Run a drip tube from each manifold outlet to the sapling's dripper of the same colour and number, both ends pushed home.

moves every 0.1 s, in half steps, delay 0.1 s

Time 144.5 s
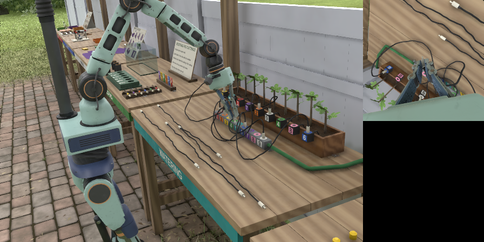C521 R541637624530594486412533535010e451519625

R497476602521516492500
R498478604521516492500
R498482604521514492500
R500484605522514490500
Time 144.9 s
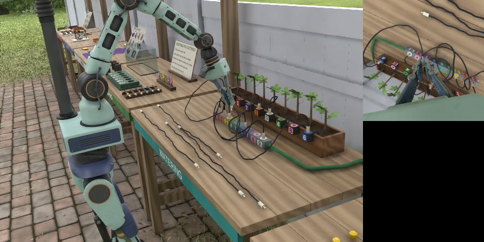C521 R540632644534594495419532549010e446517630

R502486604522516490500
R504490606522516490500
R506494605524516491500
R509498604524516491500
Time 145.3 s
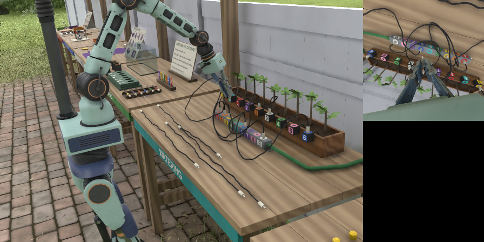C521 R540629670541591507429527564010e443517636

R511500602522516490500
R514504605525518489500
R517510604525518489500
R523514600525518487500
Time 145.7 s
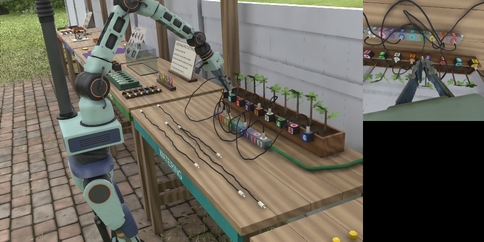C521 R542629690548586516438520576010e443521645

R524520600527520488500
R527528593529520488500
R531534581527520488500
R536542570523516488500
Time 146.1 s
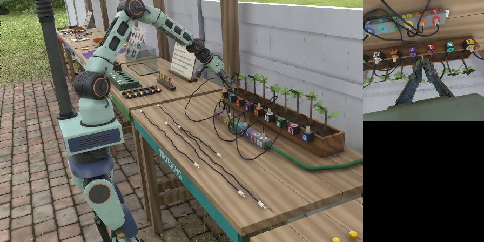C521 R548634714559577525453507588010e444529659

R537548560518512491500
R535544541
R527534519
R515518505
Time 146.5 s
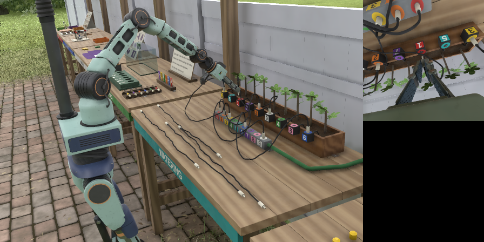C521 R556644725565571528460500592010e446542671

hold
hold
R500500500500502500500
hold
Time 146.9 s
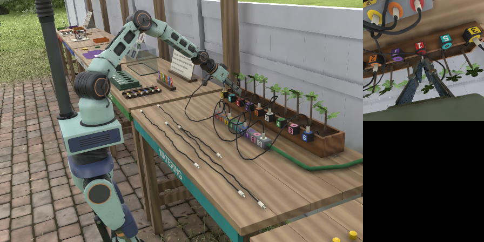C521 R557645726565571528460500592010e448545672

R500500500500500500500
hold
hold
hold
